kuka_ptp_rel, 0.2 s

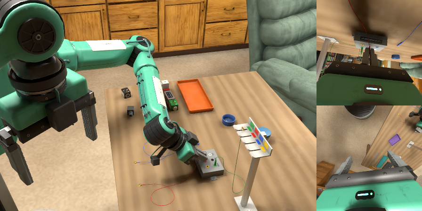R joints 124 9 -90 85 -57 98 -102, 498 64 451, 0 0 -100, 0 100 0, 110. L joints 11 75 -32 123 20 -86 99, 488 532 53, 42 57 -70, -80 60 1, 4. Torso joints 619. Camera 832 -90 797, -52 60 -61, 76 65 -1

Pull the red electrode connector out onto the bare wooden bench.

R: PTP_REL {A1 -0.04, A2 -0.11, A3 -0.04, A4 -0.16, A5 -0.02, A6 0.02, A7 -0.07}
L: PTP_REL {A1 0.45, A2 0.69, A3 0.61, A4 0.67, A5 1.17, A6 -0.56, A7 -0.35}
L: GRIP(0.1)
